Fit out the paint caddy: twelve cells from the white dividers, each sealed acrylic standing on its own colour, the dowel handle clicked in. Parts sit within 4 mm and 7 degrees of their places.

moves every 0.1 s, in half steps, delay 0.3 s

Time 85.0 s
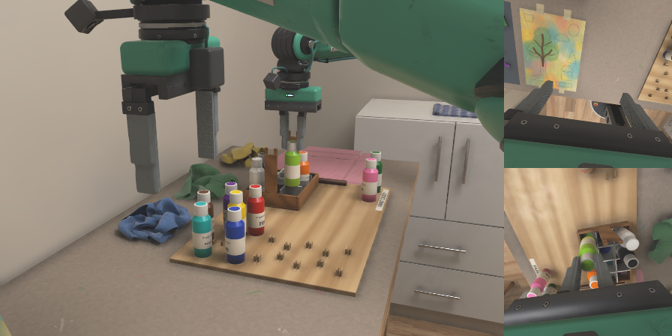C518 R522572503500600500407500537023e600517557 L483541367501600501537499593110e542508297

R503542500
R503532500
R503518500e495502496
Re496496495
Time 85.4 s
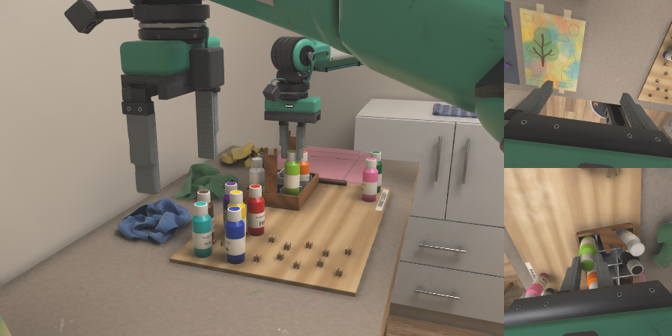C518 R522579503500600500407500537023e599520558 L483541367501600501537499593110e542508297

hold
hold
hold
hold
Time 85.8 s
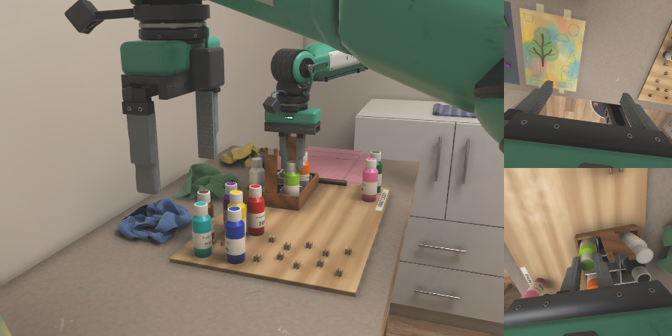C518 R522583503500600500407500537023e598521558 L483541367501600501537499593110e542508297

R501498502501500502510
R501498502501500502508
hold
hold
R503488500
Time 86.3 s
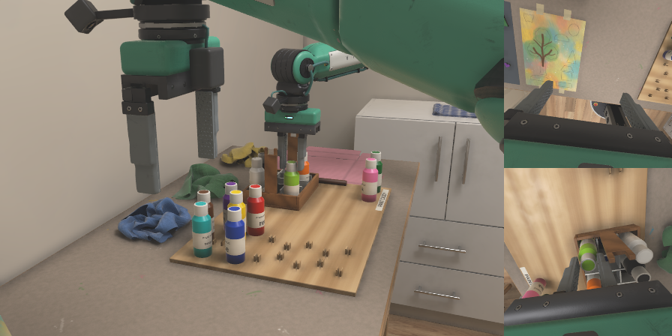C518 R522583503500600500407500537033e598521558 L483541367501600501537499593110e542508297

R503472500
R506462501
R511466501
R528476506
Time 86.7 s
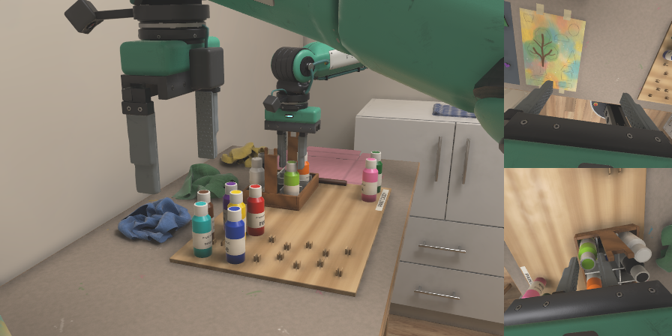C518 R522582503500600500407500537031e598521558 L483541367501600501537499593110e542508297

R552488508
R575496512
R592500517e569506533
R600500518e578510536
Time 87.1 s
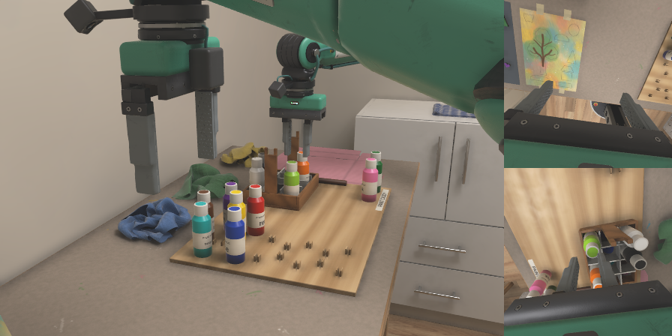C518 R526576504500600500407499537031e601519559 L483542367501600501537499593110e542508297

R602500517e581514533
R600498518e582518530
R599498517e582522527
R582502515e569522520
